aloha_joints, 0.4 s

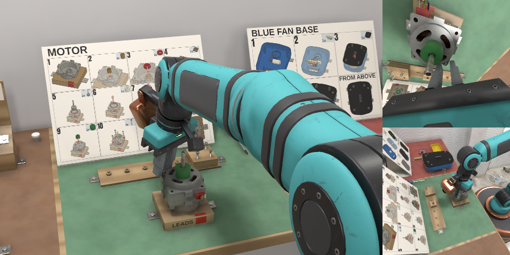R joints 11 -12 118 8 63 -33, 560 -70 99, 20 8 -98, -32 95 1, 18. Camera -180 280 655, 76 -43 -49, -48 -88 2
[0.192, -0.207, 2.067, 0.135, 1.098, -0.572, 0.16]

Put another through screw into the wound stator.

[0.231, -0.171, 2.003, 0.092, 1.102, -0.355, 0.16]
